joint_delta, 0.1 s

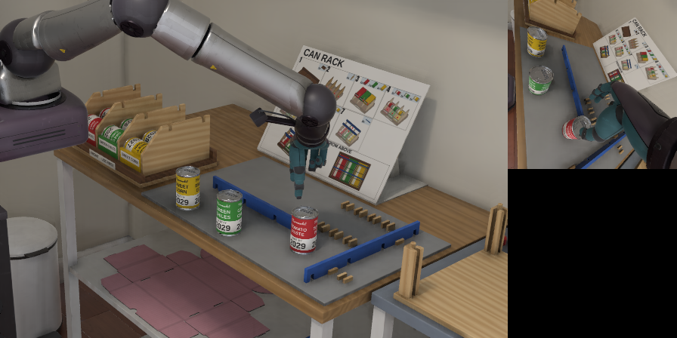R joints 78 67 41 67 -2 64 -104, 443 -392 966, 0 1 -100, 65 76 1, 64, tips 15 7 124, 23 86 125, 7 86 125, -10 40 66, -22 39 60. Torso joints 795. Base. Camera -618 -1530 1662, 59 71 -39, 78 -63 4

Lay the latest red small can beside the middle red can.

R488547488434490520479499t500500500i500500500m500500500r500500500l500500500 B500500500
